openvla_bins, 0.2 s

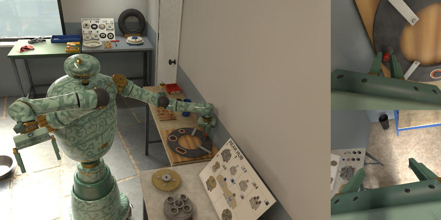R -451 194 920, 36 93 -6, -88 31 -37, 110. L 281 162 1728, 7 82 57, -97 -9 24, 21. Base. Camera 1131, 5 -84 -54

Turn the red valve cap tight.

128 128 128 128 128 128 255 128 128 128 126 97 108 20 128 128 128
